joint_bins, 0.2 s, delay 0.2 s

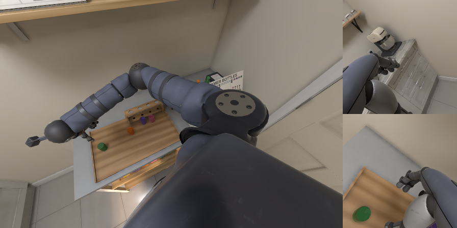R joints 79 13 -98 91 44 -94 111, 562 -26 187, 0 -1 -100, 86 -50 0, 67, tips 14 6 124, 24 88 126, 6 88 125, -10 41 66, -21 39 59. L joints 47 110 -46 141 44 -56 78, 429 420 390, 32 11 -94, -88 -32 -34, 96, tips 15 12 123, 21 -106 124, 4 -106 125, -13 -107 122, -28 -104 102. Torso joints 855. Base. Head -54 55. Camera 92 -57 705, 34 -46 -82, -81 -59 0

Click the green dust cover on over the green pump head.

117 123 117 113 118 146 129 179 128 128 128 128 128 128 128 128 128 128 128 128 128 128 128 128 129 126 128 127 130 129 255 128 128 128 128 128 128 128 128 128 128 128 128 128 128 128 129 128 128 128 128 128
